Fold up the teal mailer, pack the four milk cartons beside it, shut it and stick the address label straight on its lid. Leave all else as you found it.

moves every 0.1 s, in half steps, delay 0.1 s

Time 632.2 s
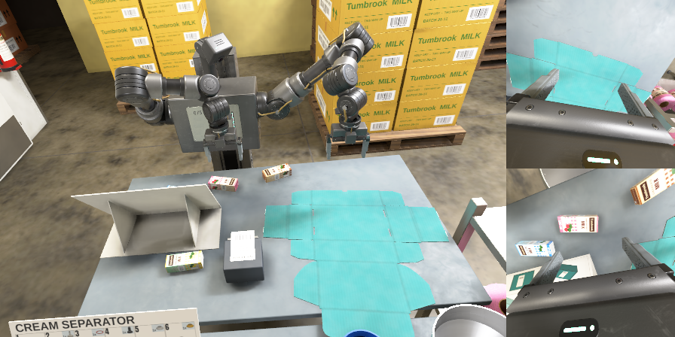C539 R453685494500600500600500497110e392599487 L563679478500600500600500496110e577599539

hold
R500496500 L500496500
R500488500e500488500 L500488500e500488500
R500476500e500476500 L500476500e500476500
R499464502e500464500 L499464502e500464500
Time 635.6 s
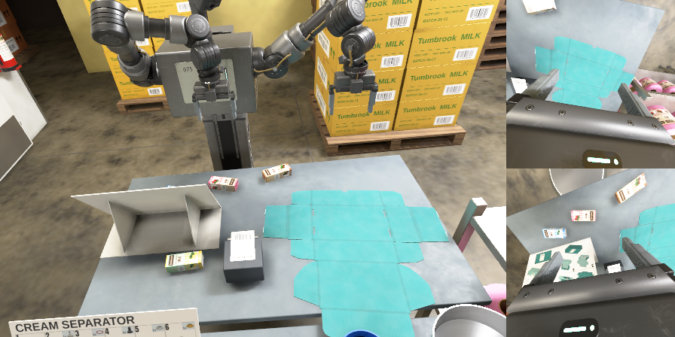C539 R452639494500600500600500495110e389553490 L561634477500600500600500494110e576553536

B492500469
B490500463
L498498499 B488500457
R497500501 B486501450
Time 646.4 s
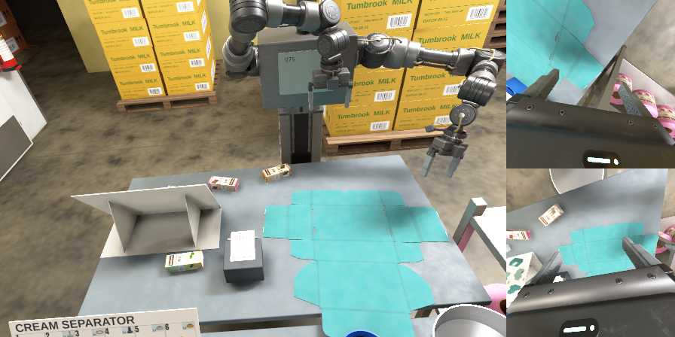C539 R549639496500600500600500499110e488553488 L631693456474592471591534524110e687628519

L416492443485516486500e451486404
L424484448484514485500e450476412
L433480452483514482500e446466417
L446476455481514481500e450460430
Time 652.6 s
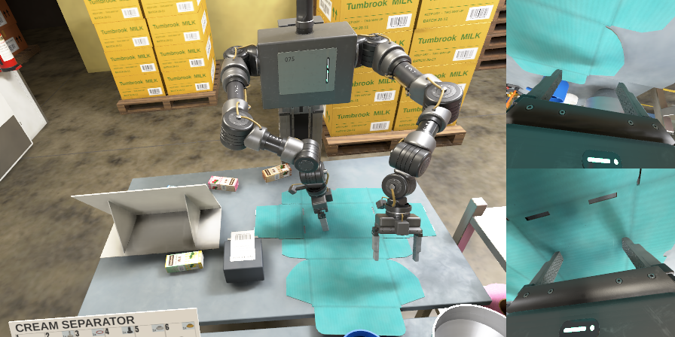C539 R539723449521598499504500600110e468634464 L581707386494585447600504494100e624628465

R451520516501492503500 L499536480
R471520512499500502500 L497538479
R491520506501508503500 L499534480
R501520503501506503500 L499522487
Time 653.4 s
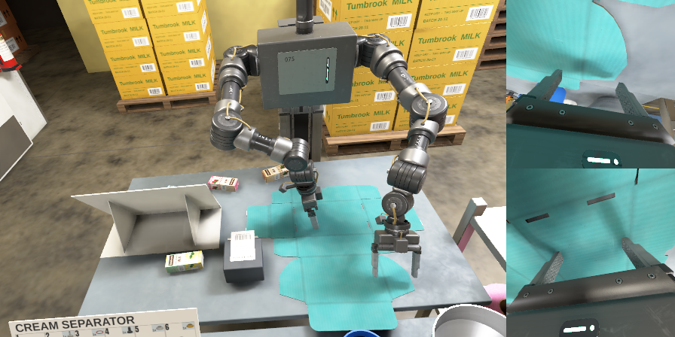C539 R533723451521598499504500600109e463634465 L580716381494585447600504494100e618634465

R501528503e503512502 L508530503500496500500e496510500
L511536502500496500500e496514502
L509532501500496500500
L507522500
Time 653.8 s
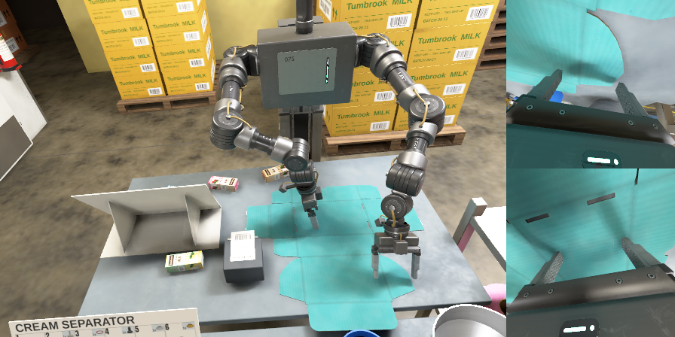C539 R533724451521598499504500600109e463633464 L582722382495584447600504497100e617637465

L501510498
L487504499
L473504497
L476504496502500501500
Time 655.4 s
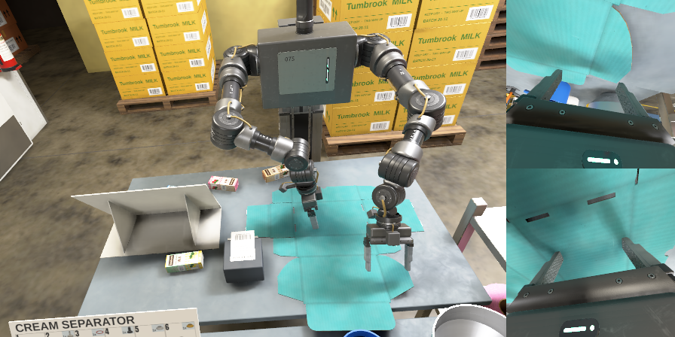C539 R532724451520598499505500600109e463633464 L573709383496585447600504498100e614630463

L500498496501500503492e501490498
L529506495498500511500
L554510494494500520481
L564518494496498528500
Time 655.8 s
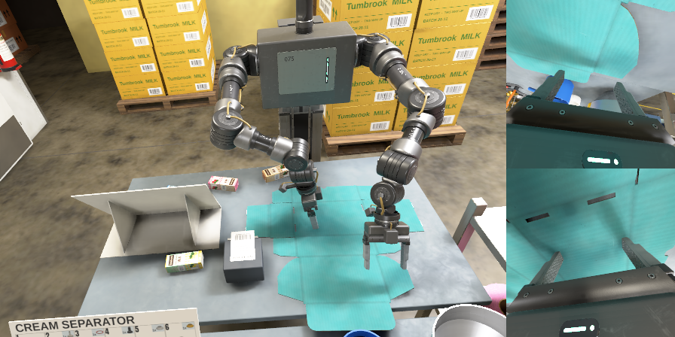C539 R532724451521598499505500600109e463633464 L577708383490583445599511498079e622630465

L559522493499500535486
L547526494501500539500
L538530496500500540486
L524532496500500540500
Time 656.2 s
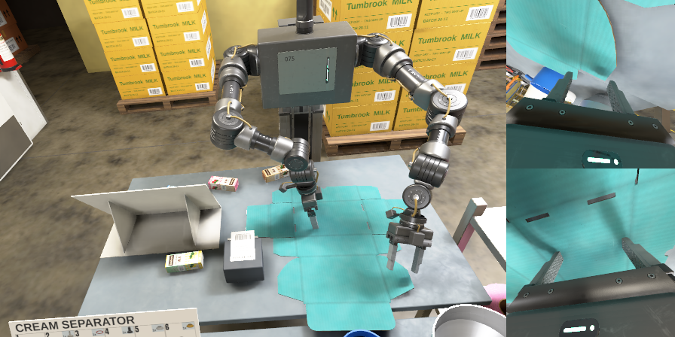C539 R532724451520598499505500600109e463633464 L587712382471578445594534498058e637637471

L507532497501500539489
L473522497500500536500
L446512498500500529480e486530503
L442510501500502519500
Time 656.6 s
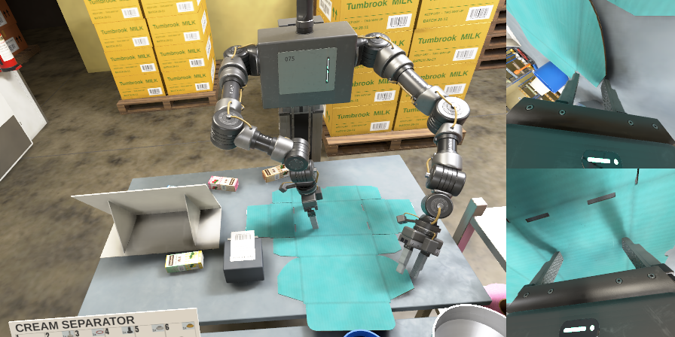C539 R533723451520598499505500600109e464633464 L585717382450567445581559499028e639646475

L462508497500502507472
L484506495
L492504495
hold
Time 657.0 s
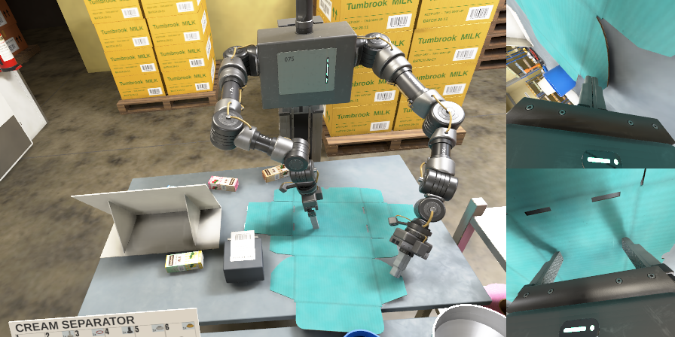C539 R533724451521598499505500600109e463633464 L580717382448565445579562498000e636647474

hold
hold
hold
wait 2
L500506496
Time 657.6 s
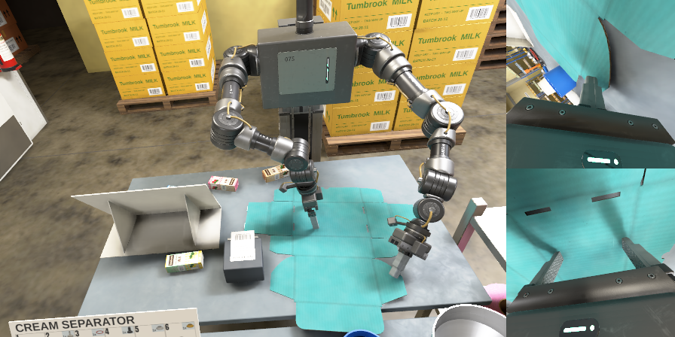C539 R533724451521598499505500600109e463633464 L580717382448565445579562498000e636647474

hold
hold
L501504498
hold
L508492498502500501527
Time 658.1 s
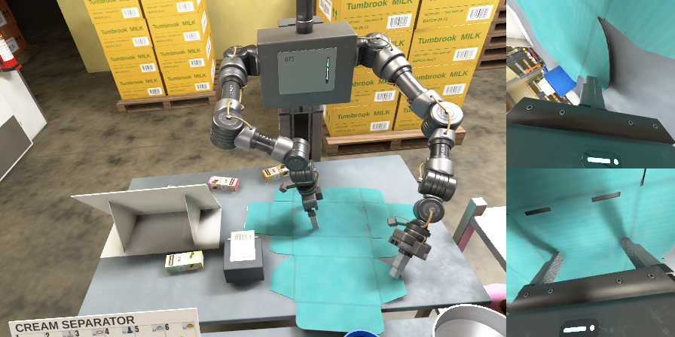C539 R533724451521598499505500600109e463633464 L580718382448565445579561498000e636647474

L519472500
L528458501499500497540
L529458500500500493540
L522470500502500482540
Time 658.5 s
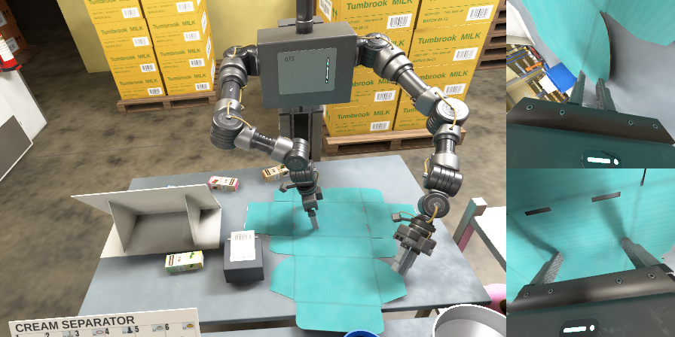C539 R533724451521598499505500600109e463633464 L584711383449566445580561498036e642642475

L509488497502502471528
L500502496502502463524e473460475
L495510497503500462500
L495512497502500461509
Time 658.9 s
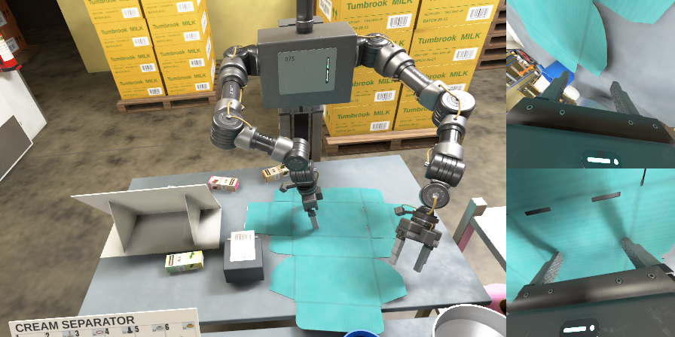C539 R533724451521598499505500600109e463633464 L586708383464576446591542498081e638634471

L493514496502500461500
L494514494502500463509
L493516496503500466500
L496512495501500472500
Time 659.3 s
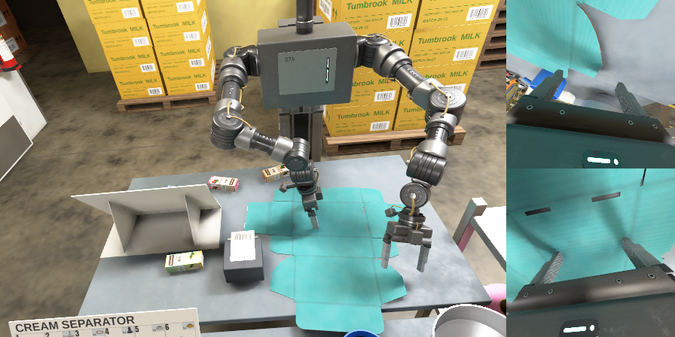C539 R533724451521598499505500600109e463633464 L585710383486583447599516498100e626631466

L498508496502500482500
L499506497501500491500
hold
hold
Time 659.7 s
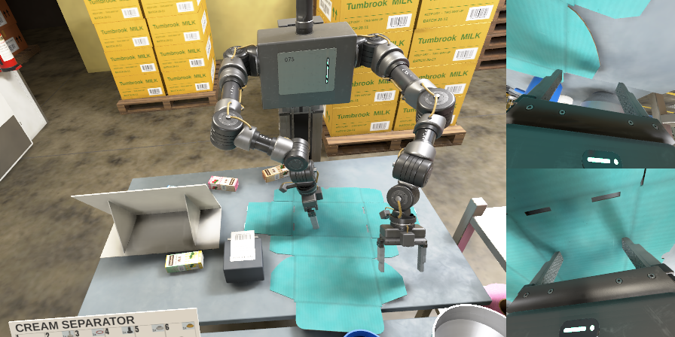C539 R533724451521598499505500600109e463633464 L584711382495585447600504498100e622630465

hold
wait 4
L489516491500504500500
L478528486500506500500
L472534484500508500500
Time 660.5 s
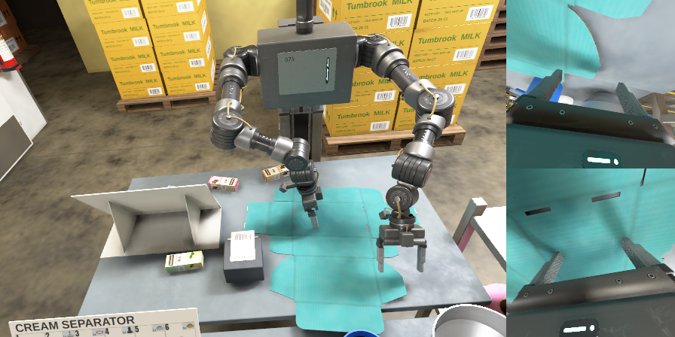C539 R533724451521598499505500600109e463633464 L582714381494585447600504496100e619632465

L474532485500508500500
L475530486500508500500
L475530486501508498500
L486518489
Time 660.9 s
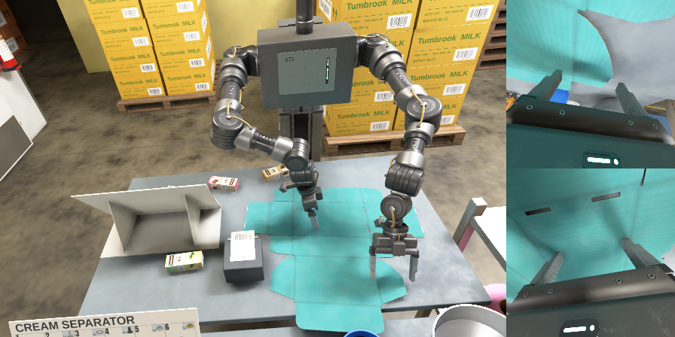C539 R533724451521598499505500600109e463633464 L577719379491585447599504490100e611637464

L492508495
L487506499e487496499
L476508501
L479504499
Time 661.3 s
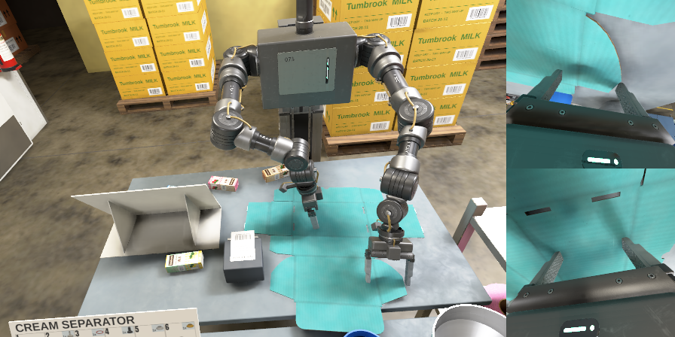C539 R533724451521598499505500600109e463633464 L574721379491585447599503489101e607637464

hold
L487498501
L487488501
L484476502
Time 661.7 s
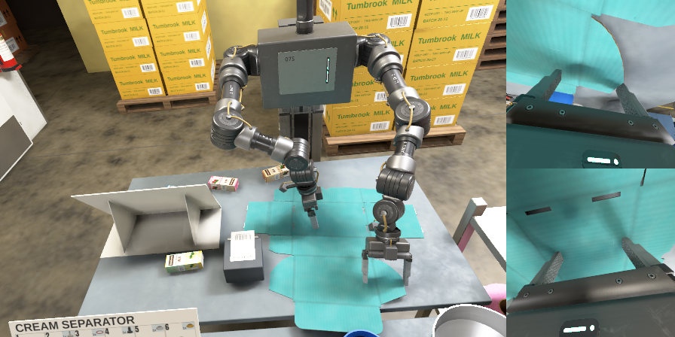C539 R533724451520598499506500600109e463633464 L573720379492584447599502489102e607636464

L480470501502500504500
L476468501
L474470500
L469472499
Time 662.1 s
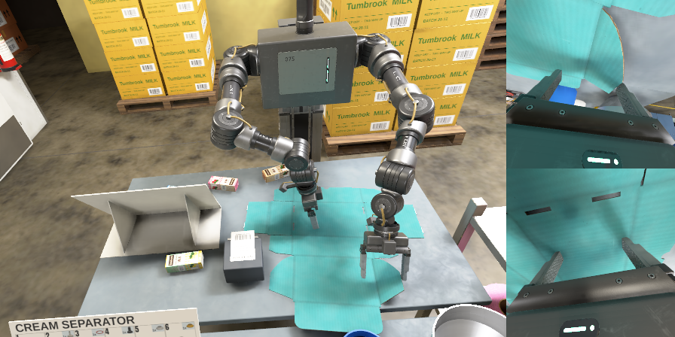C539 R533724451520598499506500600109e463633464 L570713379492585447599503490100e608631463

L469476499
L479484499
L497496498501502503491
L527506491498500511500
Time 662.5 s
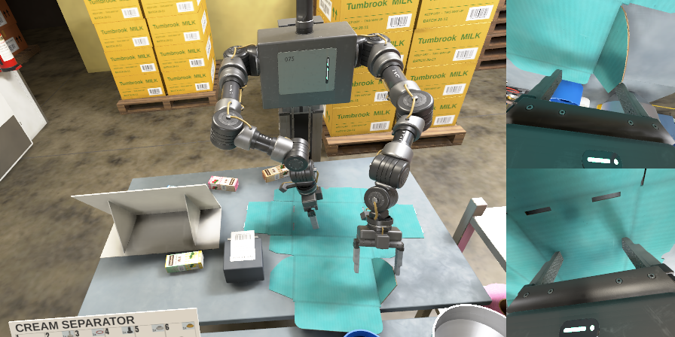C539 R533724451521598499506500600109e463633464 L566708380491585448599504489100e607629463

L553512489497500519478e574508510
L563516488498500529500
L554520490500500536485
L546528492504500538500
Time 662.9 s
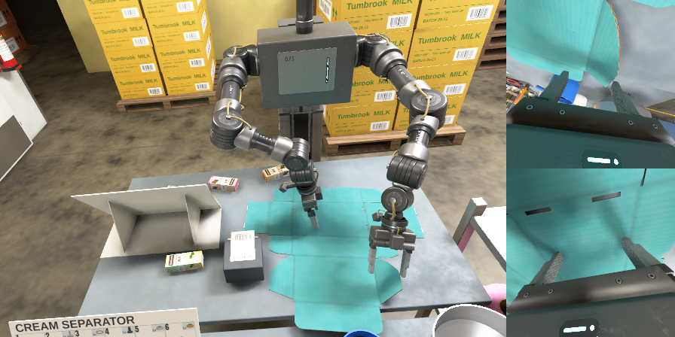C539 R533724451521598499506500600109e463633464 L577710378475581446597523489065e623633466

L536530492504500538486
L523534494505500539500
L508534495505500539489
L474524500503500535500
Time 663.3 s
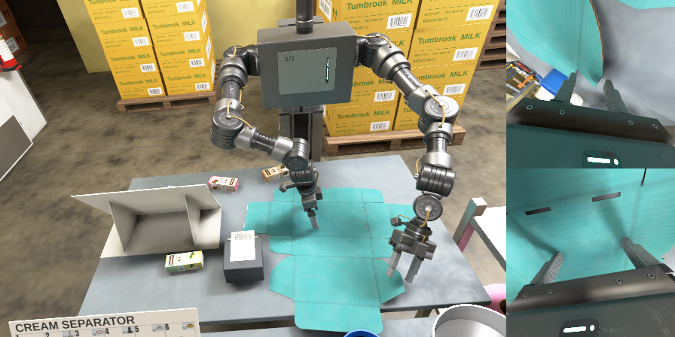C539 R533724451521598499506500600109e463633464 L582715377455573449588547491044e628643469

L446512503502500530480
L451506502502500518500
L475506498501500506473
L489506495
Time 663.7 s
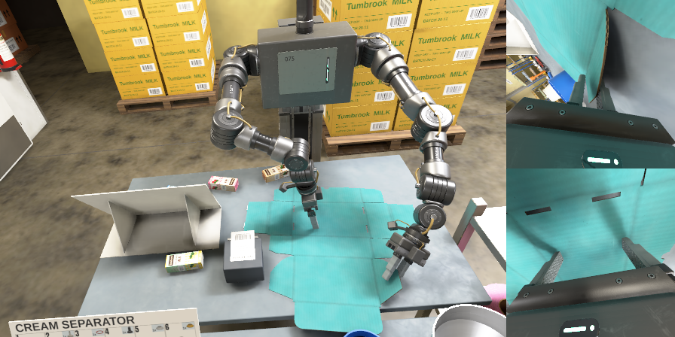C539 R533724451521598499506500600109e463633464 L574717378443565450578562491014e625647470

L493506496
L496510495
hold
hold
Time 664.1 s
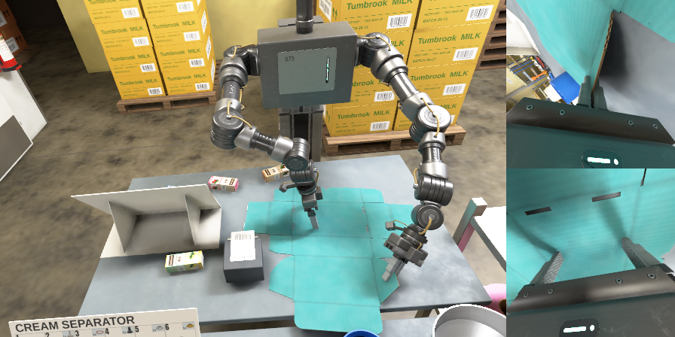C539 R533724451520598499506500600109e463633464 L573717378443565450578562491002e624647470

L498476506480502501506
L501440517462506504500
L503418535461518505500
L504420548473530501500
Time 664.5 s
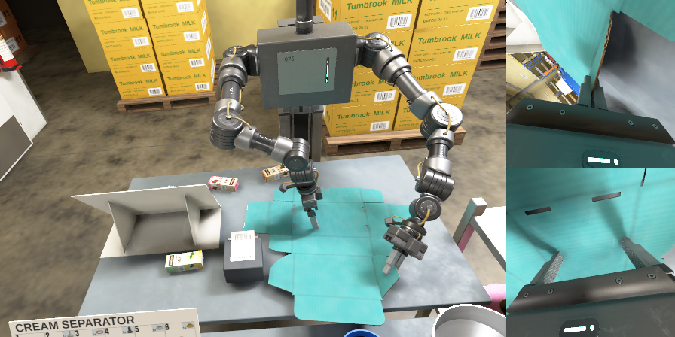C539 R533724451520598499506500600109e463633464 L574707382439552440576559474003e641649477

L502430559481538500500
L504440564487546499500
L506452568489552495500
L508466569491554492500
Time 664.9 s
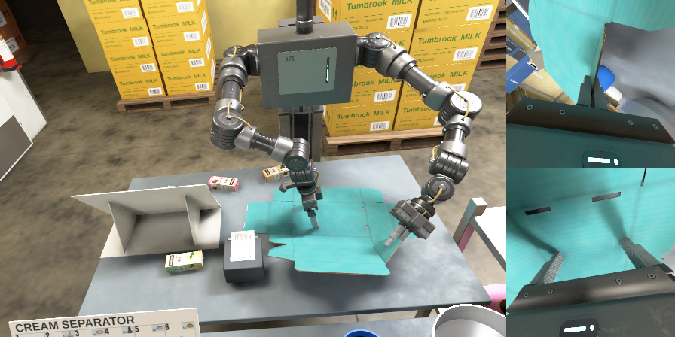C539 R533724451520598499506500600109e463633464 L576693395424547454565552445003e654641482

L508478565490556489500
L508486558489556491500
L508494553489554488500
L510500551485552486500
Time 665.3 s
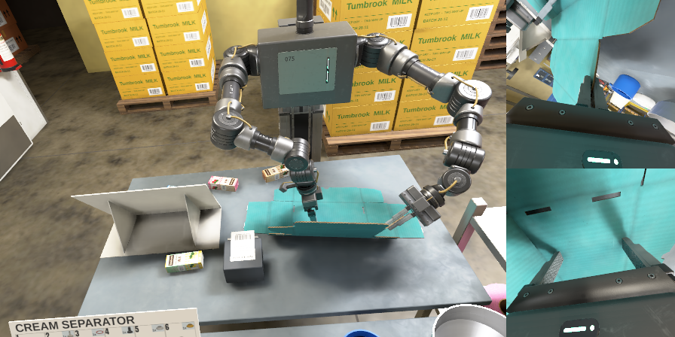C539 R533724451520598499506500600109e463633464 L578688407415549480542539418003e656632481

L509504549481550485500
L509508544477550488500e485454486
L509510541474548488500
L507512540472546489500
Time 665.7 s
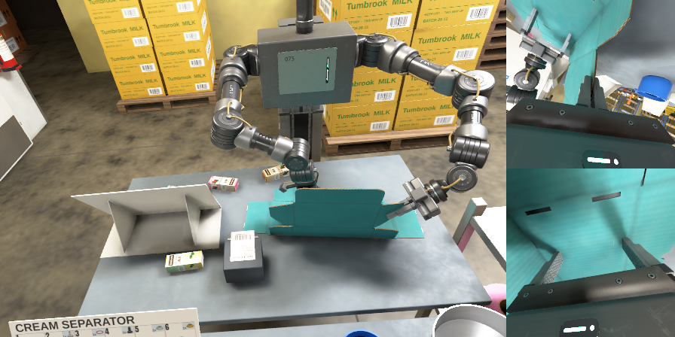C539 R533724451521598499506500600109e463633464 L580687416416555498514519403003e654623478

L506514535472542489500
L505516529476536489500
L503516521482526491500
L502514511493516493500
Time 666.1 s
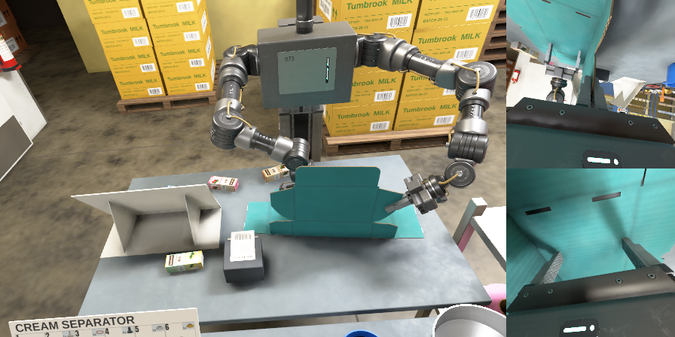C539 R533724451521598499506500600109e463633464 L582688422420560506491499400003e654617478

L502514504499508494500
hold
hold
R471488515500498500492 L500512500504502498490
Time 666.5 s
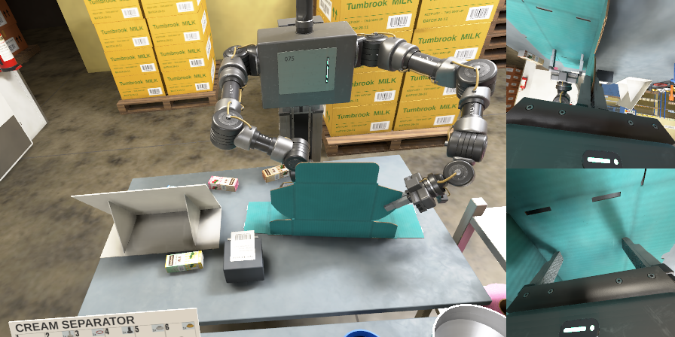C539 R532723451521598499506500600109e463633464 L582688423421561508488497401003e654616478

R438452529500498500478
R406436534
R382448543500500500467e378456523 L498512506499502497500
R372460546500500500500 L499512516487514499500
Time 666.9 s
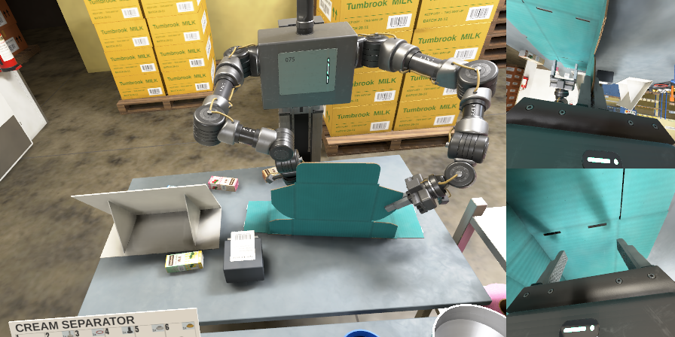C539 R515714458521598499505500600078e444626467 L582688423421561508487497401002e654616478

R371462545500500500482 L501514527472528499500
R369462544 L503516535466536497500
R377466542 L504518538464536493500
R422478528 L503520540463534490500
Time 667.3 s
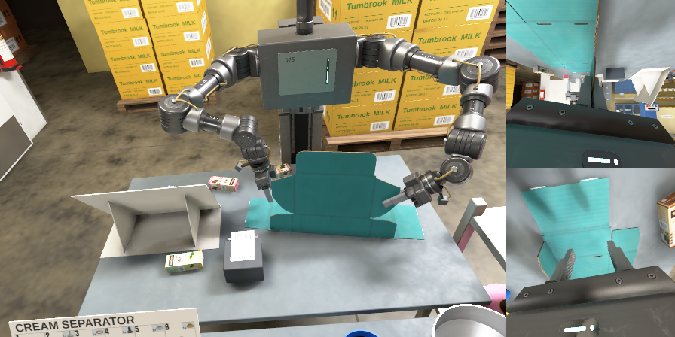C539 R488706468521598498506501600060e417620479 L582688429424564511466474410002e656612479

R472492510 L502524542462530489500
L502526542460526488500e526488519
L504530541457522489500e533502526
L505534544454520487500e537510531
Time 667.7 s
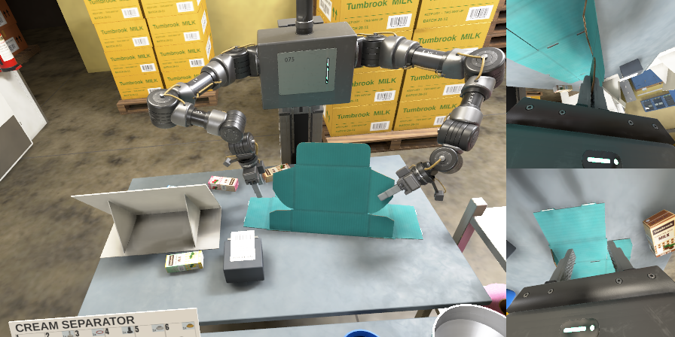C539 R485705469521598498505500600060e414619482 L582692440429571503446449433003e662610484

L503538543454518487500e537514531
L503538540455516485500e531522530
L503542540455514485500
L504550541453510491500
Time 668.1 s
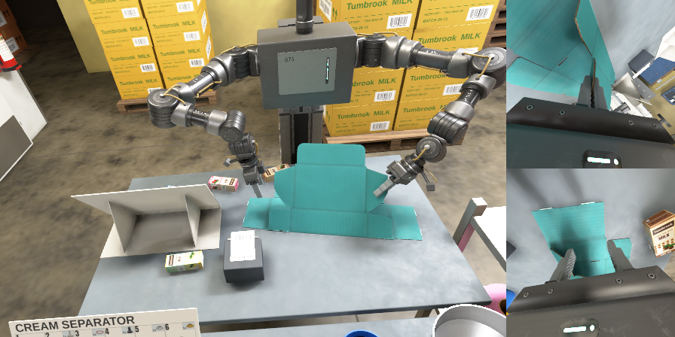C539 R485705469521598498505500600060e414619482 L582697447434574486437435458003e670614491

L507556540460504496500
L506548530480502494500
hold
hold
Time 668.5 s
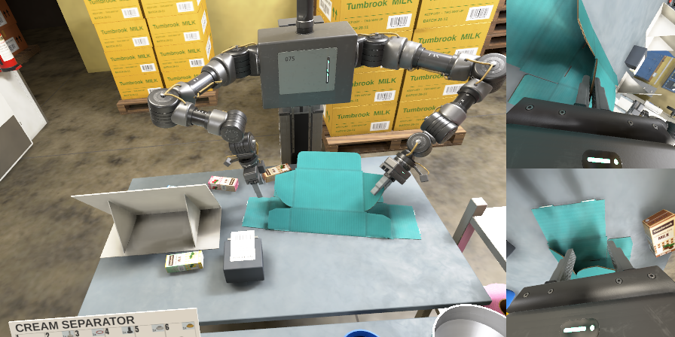C539 R485705469521598498505500600060e414619482 L583701451433567469438426474006e676621499

hold
hold
L503524507508502491500
hold
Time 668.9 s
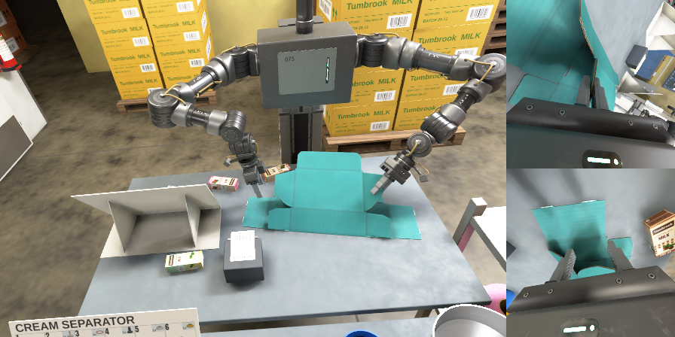C539 R485705469521598498505500600060e414619482 L583702452433567470438426474006e676621499

L503520502512502493500
L502506489530498498500
L502488475549492501500
L504482464556486503500
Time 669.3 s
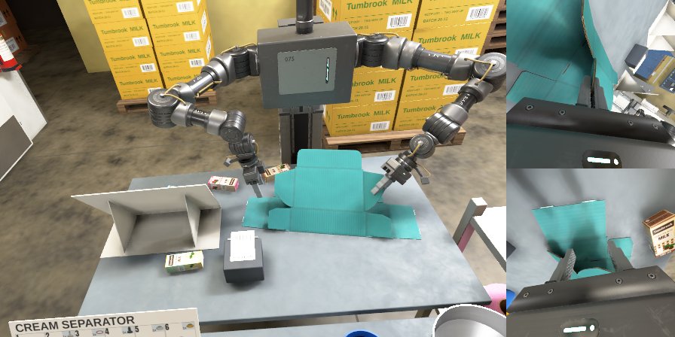C539 R485705469521598498505500600060e414619482 L582698449430569483442430458003e674619496

L504478460553482506500
L504480460549476508500
L504482460547472512500e479494477
R500500500 L503486459546470511500
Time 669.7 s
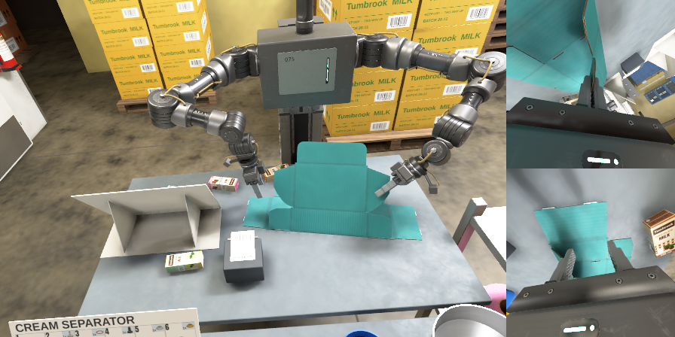C539 R485705469521598499505500600060e414619482 L583693441424565496458446427002e669616491

L501486458544470509500
L499490457546468506500
L500492452546470503500
L499494450547474502500
